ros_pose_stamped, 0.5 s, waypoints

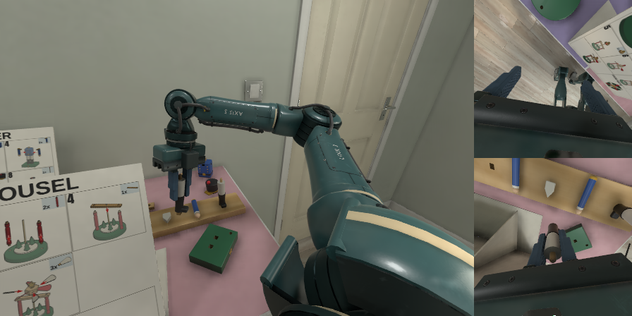R 421 -268 141, -1 20 -98, -2 -98 -20, 22. L 429 307 278, 0 0 -100, 0 -100 0, 110. Base. Head -52 25. Camera 86 -73 403, 56 -71 -42, -78 -62 0
right_pose: {position: {x: 0.4206, y: -0.2680, z: 0.1414}, orientation: {x: -0.995, y: 0.012, z: 0.007, w: 0.098}}
right_gripper: {position: 0.0224}
left_pose: {position: {x: 0.4290, y: 0.3068, z: 0.2782}, orientation: {x: 1.000, y: 0.000, z: 0.000, w: 0.000}}
left_gripper: {position: 0.1100}
base: {forward: 0.0000, left: 0.0000, turn_left: 0.000}
head: {pan: -0.902, tilt: 0.434}

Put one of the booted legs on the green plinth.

right_pose: {position: {x: 0.3306, y: -0.2703, z: 0.1205}, orientation: {x: -0.995, y: 0.104, z: 0.002, w: 0.005}}
right_gripper: {position: 0.0000}
left_pose: {position: {x: 0.4292, y: 0.3070, z: 0.2781}, orientation: {x: 1.000, y: 0.000, z: 0.000, w: 0.000}}
base: {forward: 0.0001, left: 0.0003, turn_left: 0.000}
